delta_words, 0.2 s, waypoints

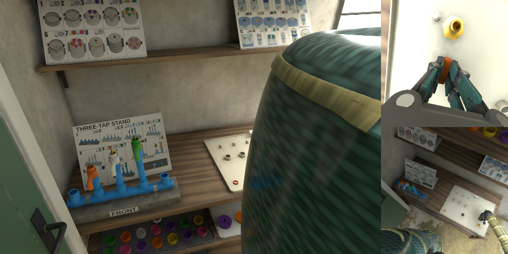R 573 667 949, 0 100 0, -96 0 -28, 14. Base. Camera 722, -2 48 88, 100 4 0

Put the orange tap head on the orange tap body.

R left 2 up 6 tipaway 0 close 14 B500500500
